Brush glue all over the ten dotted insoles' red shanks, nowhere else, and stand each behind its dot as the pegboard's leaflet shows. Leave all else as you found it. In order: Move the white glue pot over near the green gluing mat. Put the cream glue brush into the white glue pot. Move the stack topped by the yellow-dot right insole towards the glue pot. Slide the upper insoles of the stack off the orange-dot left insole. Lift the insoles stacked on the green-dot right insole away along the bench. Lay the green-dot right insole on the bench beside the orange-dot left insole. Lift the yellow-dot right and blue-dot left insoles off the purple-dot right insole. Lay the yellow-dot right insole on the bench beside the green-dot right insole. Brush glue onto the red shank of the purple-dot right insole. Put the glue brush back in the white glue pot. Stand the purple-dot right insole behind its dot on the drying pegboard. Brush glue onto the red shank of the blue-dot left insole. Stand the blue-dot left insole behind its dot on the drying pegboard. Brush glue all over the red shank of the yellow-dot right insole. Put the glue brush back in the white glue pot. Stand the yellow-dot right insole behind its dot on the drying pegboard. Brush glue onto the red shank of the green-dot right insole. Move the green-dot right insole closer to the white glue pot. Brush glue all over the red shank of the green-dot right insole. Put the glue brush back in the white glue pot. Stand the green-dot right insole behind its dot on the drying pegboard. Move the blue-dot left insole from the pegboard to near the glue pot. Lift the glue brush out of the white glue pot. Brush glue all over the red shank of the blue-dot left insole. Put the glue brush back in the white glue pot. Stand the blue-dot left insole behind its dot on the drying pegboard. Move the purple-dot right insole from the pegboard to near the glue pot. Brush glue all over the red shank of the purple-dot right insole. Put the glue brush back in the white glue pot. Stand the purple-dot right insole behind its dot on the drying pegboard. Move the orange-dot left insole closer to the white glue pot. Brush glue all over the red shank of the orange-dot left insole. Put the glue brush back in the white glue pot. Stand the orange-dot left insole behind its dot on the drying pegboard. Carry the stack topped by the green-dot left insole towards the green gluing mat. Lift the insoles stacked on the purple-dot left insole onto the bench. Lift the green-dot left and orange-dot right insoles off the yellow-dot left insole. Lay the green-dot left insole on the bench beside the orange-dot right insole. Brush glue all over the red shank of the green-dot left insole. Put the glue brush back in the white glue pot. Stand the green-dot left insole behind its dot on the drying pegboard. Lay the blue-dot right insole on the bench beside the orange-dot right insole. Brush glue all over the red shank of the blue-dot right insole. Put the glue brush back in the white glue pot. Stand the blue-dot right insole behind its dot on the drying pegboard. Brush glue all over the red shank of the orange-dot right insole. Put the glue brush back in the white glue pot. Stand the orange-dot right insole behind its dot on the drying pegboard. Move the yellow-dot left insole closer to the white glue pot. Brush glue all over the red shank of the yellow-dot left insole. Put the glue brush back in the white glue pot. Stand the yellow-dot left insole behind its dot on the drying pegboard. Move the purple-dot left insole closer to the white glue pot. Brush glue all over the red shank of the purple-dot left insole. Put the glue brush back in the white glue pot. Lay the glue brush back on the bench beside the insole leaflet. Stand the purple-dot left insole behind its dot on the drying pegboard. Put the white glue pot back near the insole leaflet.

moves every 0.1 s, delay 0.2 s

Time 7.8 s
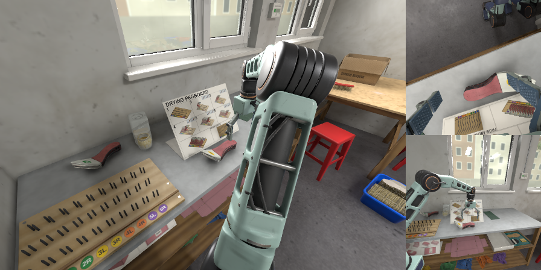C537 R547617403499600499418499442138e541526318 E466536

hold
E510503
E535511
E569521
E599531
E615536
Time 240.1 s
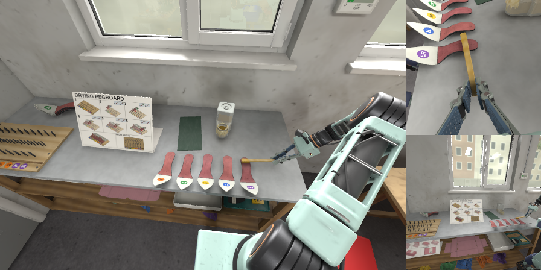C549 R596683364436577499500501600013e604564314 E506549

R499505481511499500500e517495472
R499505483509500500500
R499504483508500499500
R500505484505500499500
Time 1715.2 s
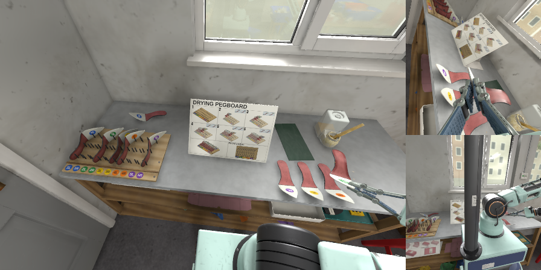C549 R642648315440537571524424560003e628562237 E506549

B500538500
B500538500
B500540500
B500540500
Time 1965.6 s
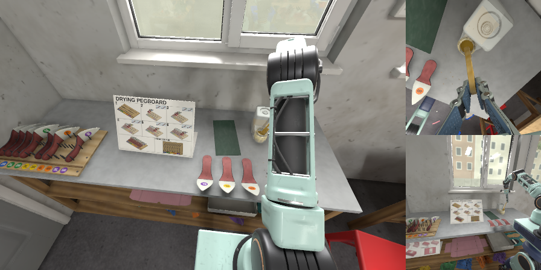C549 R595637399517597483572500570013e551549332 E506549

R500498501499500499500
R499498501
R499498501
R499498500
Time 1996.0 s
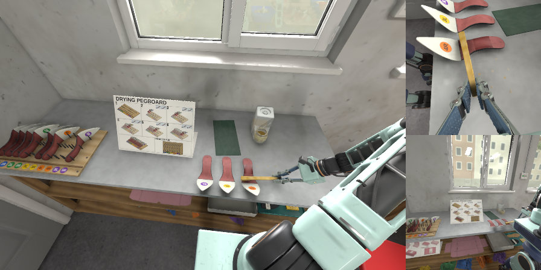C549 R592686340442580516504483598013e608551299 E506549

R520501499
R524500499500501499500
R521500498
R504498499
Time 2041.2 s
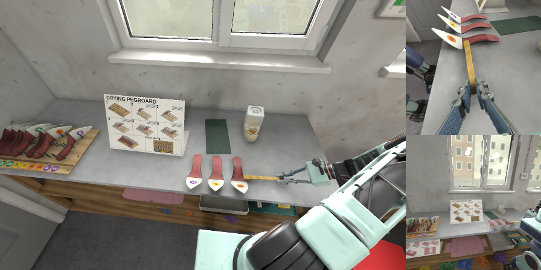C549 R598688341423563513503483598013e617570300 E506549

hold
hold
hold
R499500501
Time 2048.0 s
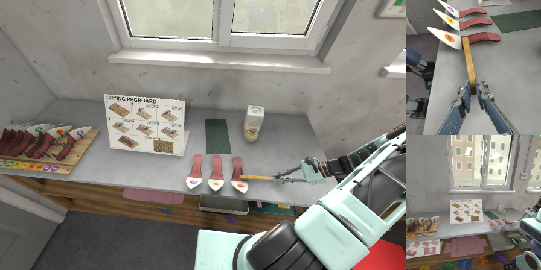C549 R595688342429569514503483599013e613562302 E506549

R486487522508500499500
R480487529499500499500
R483491529489500501500
R490496519491499501500
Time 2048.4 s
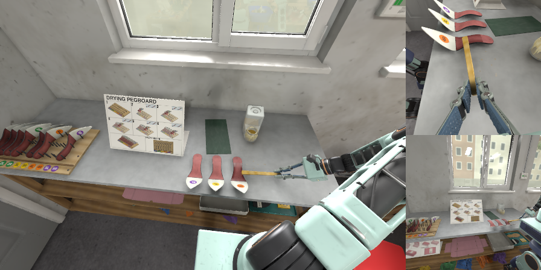C549 R594684348430569519503477597013e613561300 E506549

R496499507
R500500500500501500500
hold
hold
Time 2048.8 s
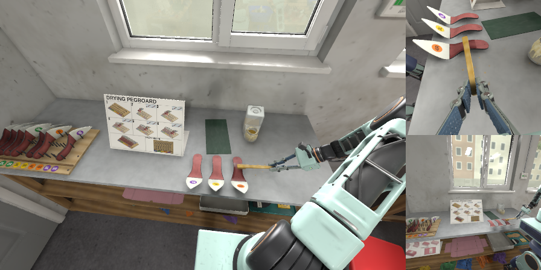C549 R590683354430570511502487599013e607561308 E506549

R493500516483500500500
R487500530469500500500
R488503526475499499500
R495504512489500500500
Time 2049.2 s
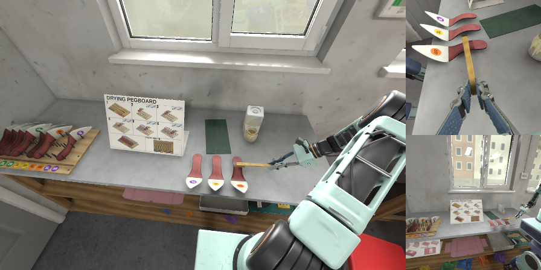C549 R589683357429571505504496600013e604563313 E506549

R502503510497501500500
R504504517498500500500
R508504519498500499500
R512504517498500499500
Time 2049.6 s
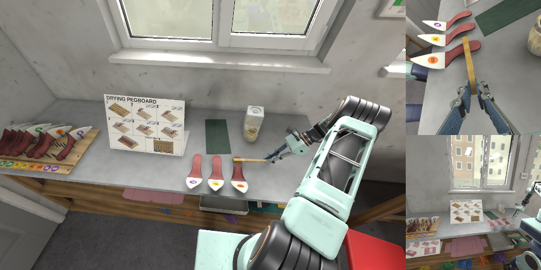C549 R587684366430571487503521598013e597573324 E506549

R510504515
R505504514
R502503514501500499500
R501502510502500499500
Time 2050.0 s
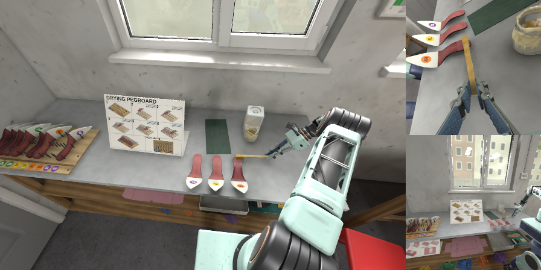C549 R591686372431571485503524597013e596584326 E506549

R496496494
R491489476501501500500
R488488464503500500500
R488493463504500500500
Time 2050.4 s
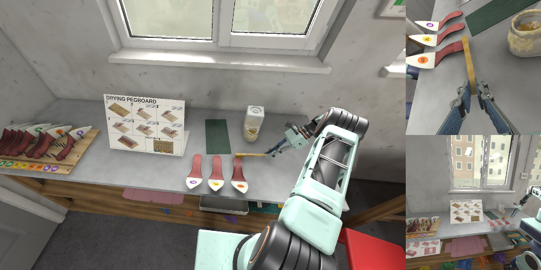C549 R590685373431571486503522598013e596585326 E506549

R493499481501499500500
R499503501498499500500
R501506514496499500500
R504505518497500499500
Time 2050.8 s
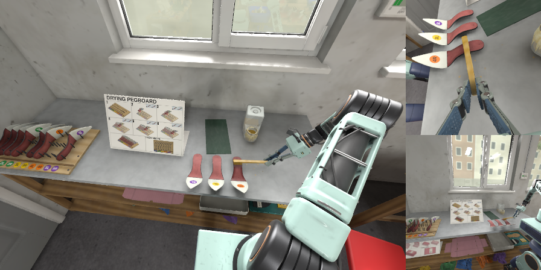C549 R587683363432572489503518598013e597568322 E506549

R509504518498500499500
R513504517
R510504516
R505503514500500500500
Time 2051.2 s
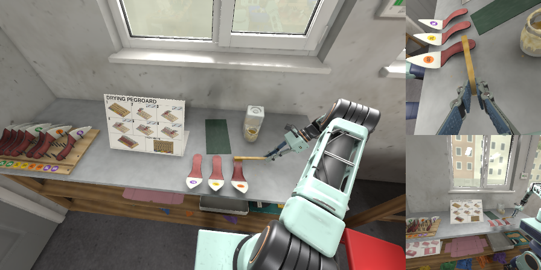C549 R589685370432572485503523597013e596577325 E506549

R502503513500500499500
R501502510501500499500
R496496495
R490489477501501500500
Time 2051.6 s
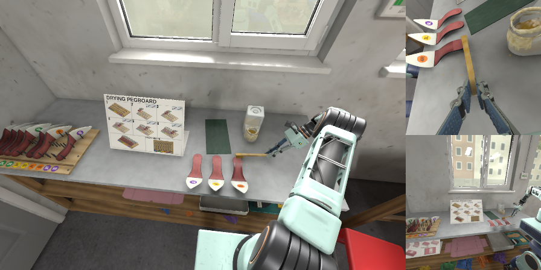C549 R591686376433573485503523597013e596586327 E506549

R488488464503501500500
R488493463504500500500
R493499480502499500500
R499503500498499500500
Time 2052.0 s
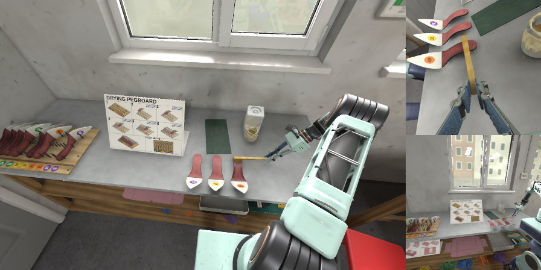C549 R588683367433573488504520598013e596572324 E506549

R502505514496499500500
R504505518497499500500
R509504518498500499500
R513504517
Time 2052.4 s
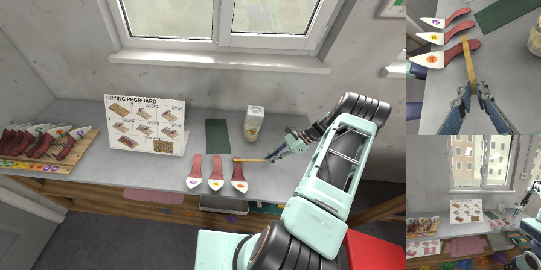C549 R587684366433573486503521598013e595571324 E506549

R510504516500500499500
R504503514
R501503514
R500502510
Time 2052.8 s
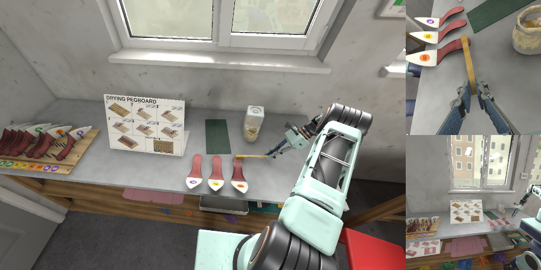C549 R591686373434574484503523597013e595581327 E506549

R496496494
R491489476501500500500
R489488465504500499500
R489493464505500500500
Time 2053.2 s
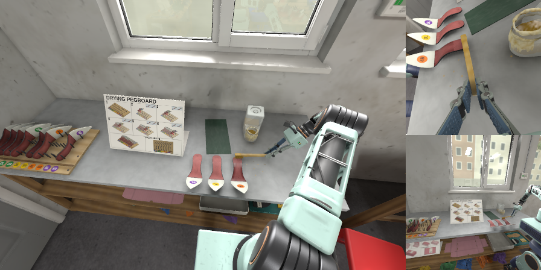C549 R590685373434574485503522597013e594583327 E506549

R493499480501500500500
R499504500497499500500
R502506514496499500500
R504505518497500500500
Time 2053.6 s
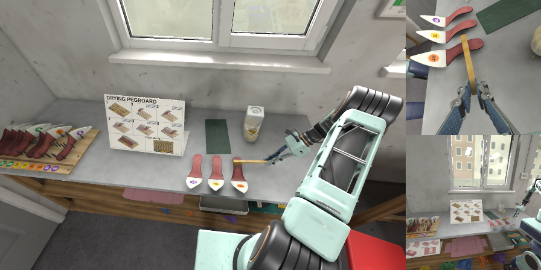C549 R586683363435575489504518598013e595566322 E506549

R509504518498500499500
R512503517499500499500
R510503516
R505503514
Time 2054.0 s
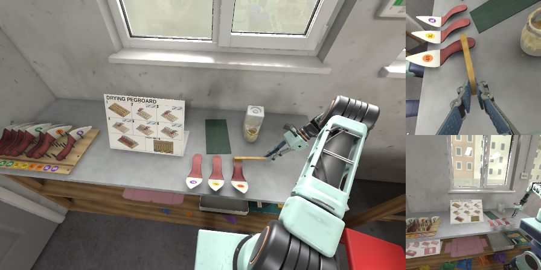C549 R589685370435575484503523597013e594575326 E506549

R502504513501500499500
R500502510
R496495494
R491489477501500500500
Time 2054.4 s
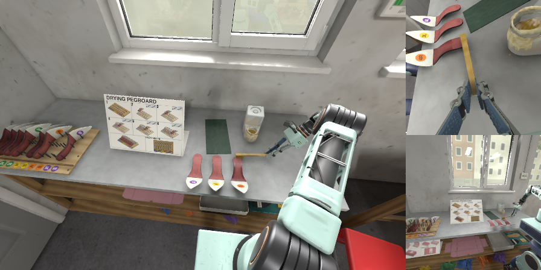C549 R591686376436575484503523597013e594583328 E506549

R488489465503500500500
R488493463504500500500
R493499480
R499503501498499500500
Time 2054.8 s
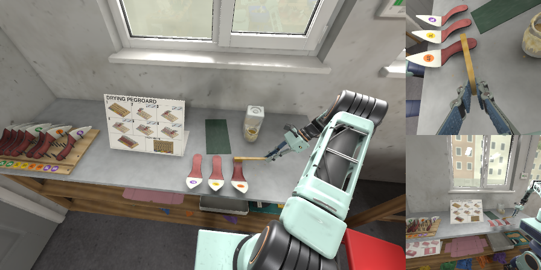C549 R587683365436576487504519598013e594570325 E506549

R502506514496499500500
R504505518497500499500
R509504518498500499500
R513504517
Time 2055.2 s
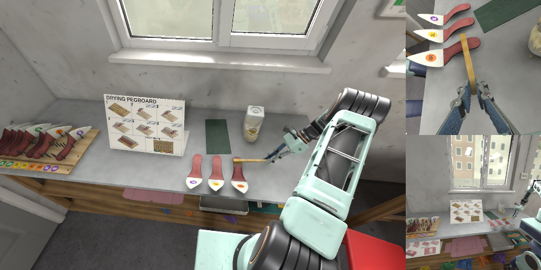C549 R587684366437576485503521598013e594568324 E506549

R510504516
R505503514500500499500
R502503514
R501502510501500500500
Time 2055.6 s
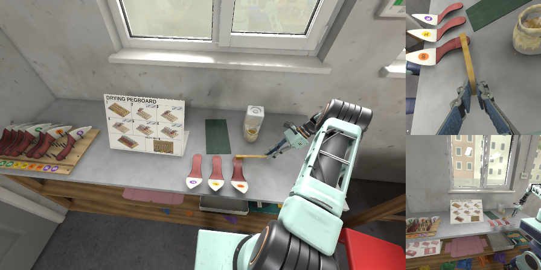C549 R591686373437576484503523597013e593578327 E506549

R496495492502501500500
R491488476503501500500
R493489480
R498496493
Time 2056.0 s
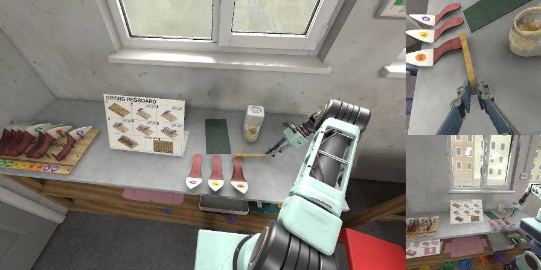C549 R590685373438577486503521598013e593579327 E506549

R500500500499499500500
hold
R499500497
R495500486502500500500
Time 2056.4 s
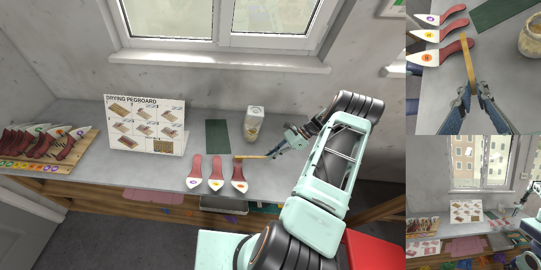C549 R589683369438577486503520598013e593571325 E506549

R492499476503500500500
R494499484500500500500
R498502500497500500500
R501505512496499500500
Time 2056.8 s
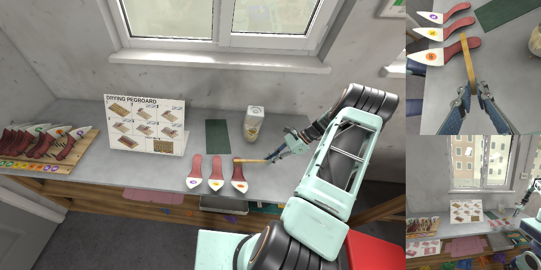C549 R587682363438578489504517598013e593565323 E506549

R503505517497499500500
R509504518498500499500
R513504517
R510504515
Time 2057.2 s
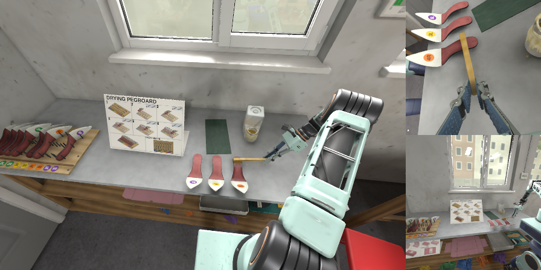C549 R587684367438577484502522597013e592570326 E506549

R505503514500500499500
R502503514
R501502510501500499500
R496496494
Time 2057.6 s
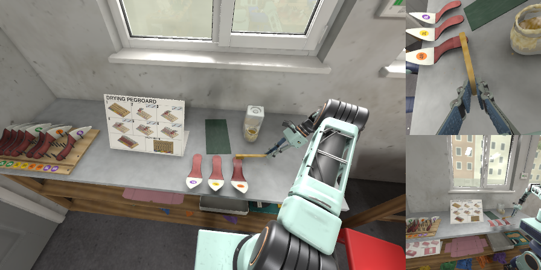C549 R591686375439578483503523597013e592579328 E506549

R491489476
R488488465503501500500
R488493464505500500500
R493499480502499500500
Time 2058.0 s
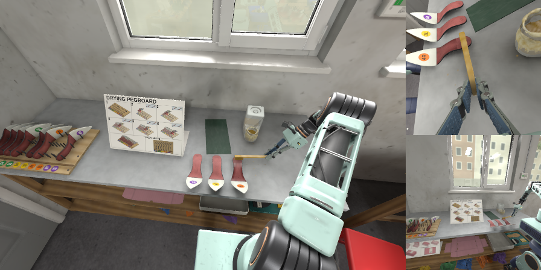C549 R589684371440578484503522598013e592573327 E506549

R499503500497499500500
R502506515496499500500
R504505519497500500500
R509504518498500499500
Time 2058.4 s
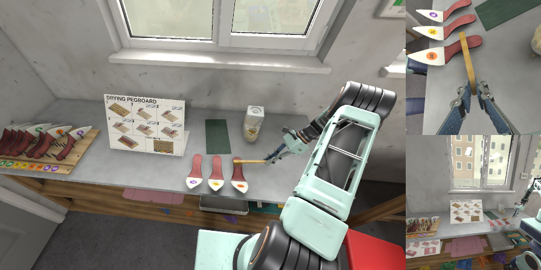C549 R587683364440579486503520598013e592564324 E506549

R512504517499500499500
R510504515
R506503514
R502503513
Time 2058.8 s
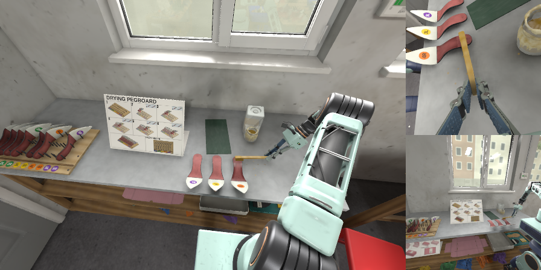C549 R590685372441579483503523597013e591574327 E506549

R500502510501500499500
R495496494
R491489477
R488489465503500500500
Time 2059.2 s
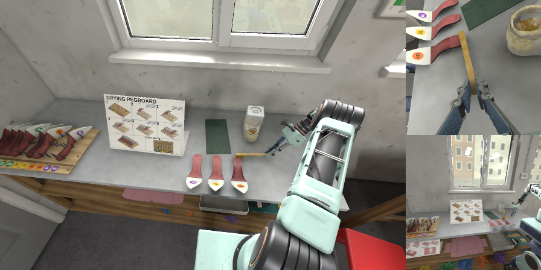C549 R591686376441579483503522597013e591580329 E506549

R489493463504500500500
R493499480
R499503501498499500500
R502505514496499500500
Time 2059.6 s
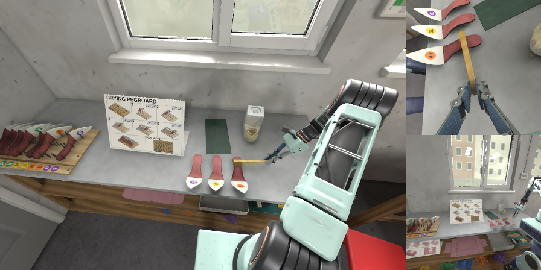C549 R586682362442580488504518598013e591562324 E506549

R504505518497500500500
R509504518498500499500
R513504517
R510503516
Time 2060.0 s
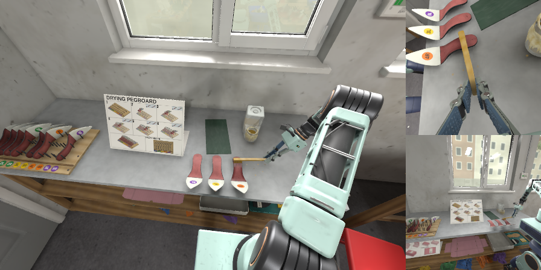C549 R588684368442580484503522597013e590567326 E506549

R505503514
R501503514
R500502510501500499500
R496496494
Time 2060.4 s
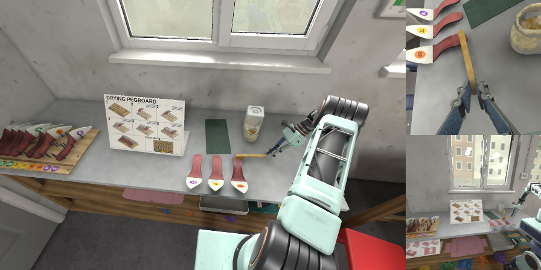C549 R591686375442580483503523597013e591576329 E506549

R491489476
R488488465503500500500
R488493464504500500500
R493499480501500500500
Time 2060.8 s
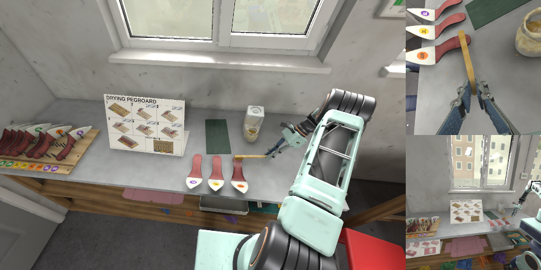C549 R589683370443581485503521598013e590571327 E506549

R499503500497499500500
R502506514496499500500
R504505519497500500500
R509504519498500499500
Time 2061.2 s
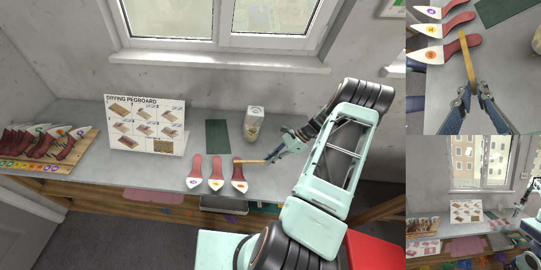C549 R586683364443581485503520598013e590562324 E506549

R513504517499500499500
R510504516
R505503514
R502503513501500499500
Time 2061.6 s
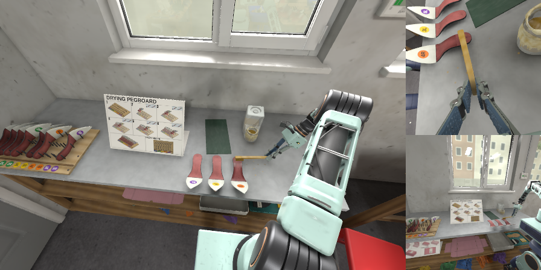C549 R590685371444581482503523597013e590572328 E506549

R500502510
R496496494
R491489477502501500500
R488489465504501500500
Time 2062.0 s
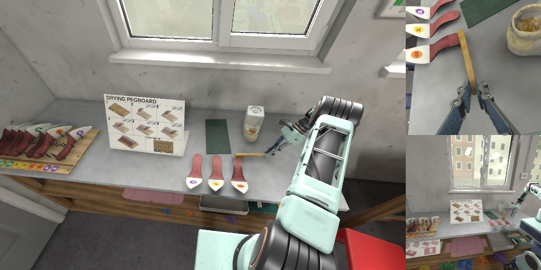C549 R591686376445581482503523597013e589577329 E506549

R488493464504499500500
R493499481501499500500
R499503501497499500500
R502506513496499500500
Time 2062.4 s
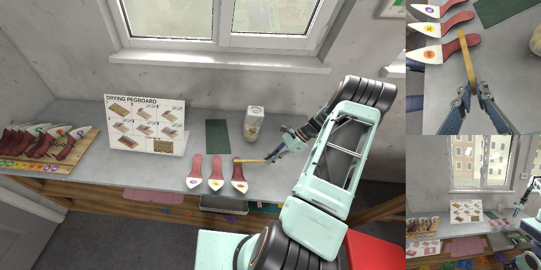C549 R586682362445583487503517598013e589560324 E506549

R504505518497500499500
R509504518498500499500
R513504518
R510504516
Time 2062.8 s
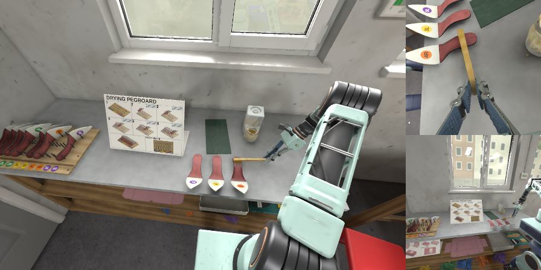C549 R587684367445582483503522598013e588565327 E506549

R505503513500501499500
R502503513
R501502510501500500500
R496495495502500500500
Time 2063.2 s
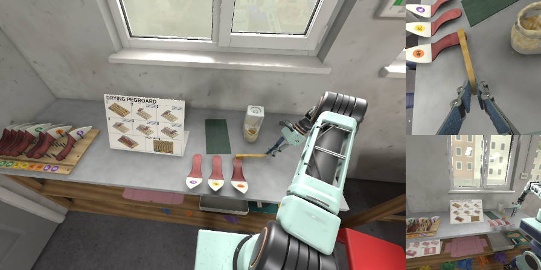C549 R591685375446583482503523597013e589574329 E506549

R492489479503500500500
R493489481
hold
hold
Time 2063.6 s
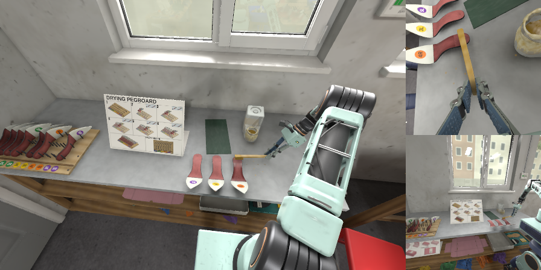C549 R589683371447583485503520598013e588568328 E506549

hold
R496500488501500500500
R492501478
R493502485
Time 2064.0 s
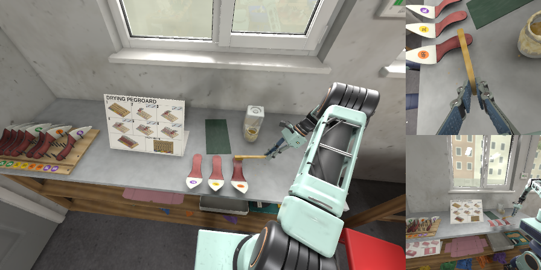C549 R589683370446583485503520598013e588566327 E506549

R498503500499500500500
R501505511497500500500
R503505517497500500500
R503504519498500499500
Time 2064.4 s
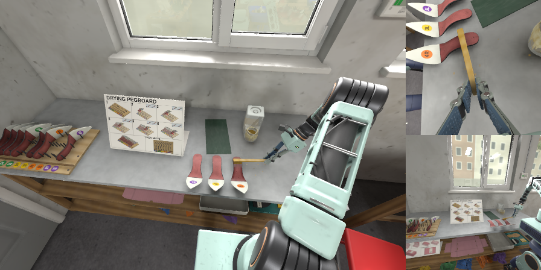C549 R587684366446583485503520598013e588562325 E506549

R503504519498500499500
R503504519500500499500
R503504517502500499500
R500497501503500500500
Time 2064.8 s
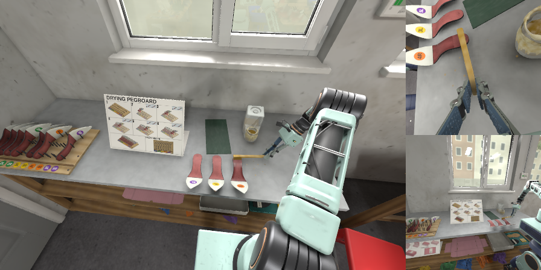C549 R588685374447583481503524597013e587571330 E506549

R497490482503500500500
R496489468
R495493464501500500500
R497500480
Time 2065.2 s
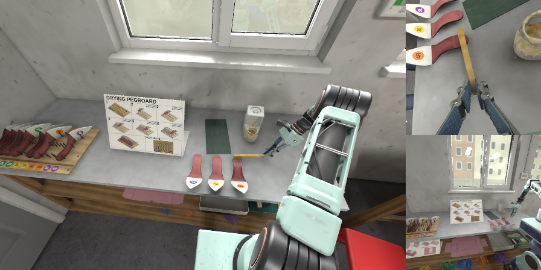C549 R588684371448584485503520598013e587569329 E506549

R499504500498499500500
R501505513497499500500
R503505519497500499500
R504504519
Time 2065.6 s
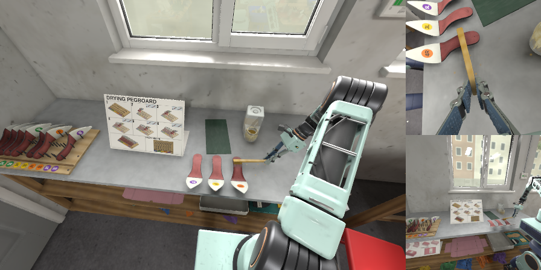C549 R586684366448584484503521598013e587561326 E506549

R503504519499500499500
R503504520
R502504517501500499500
R500497500503500499500
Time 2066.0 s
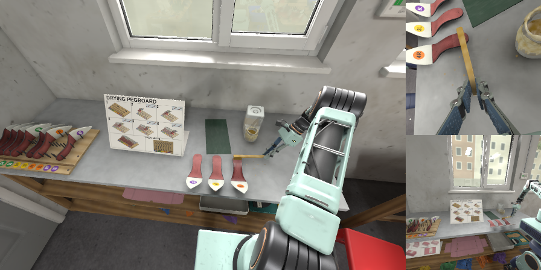C549 R588685374449584481503524597013e586570330 E506549

R497490482503500500500
R495489468503500500500
R495494464
R497499479
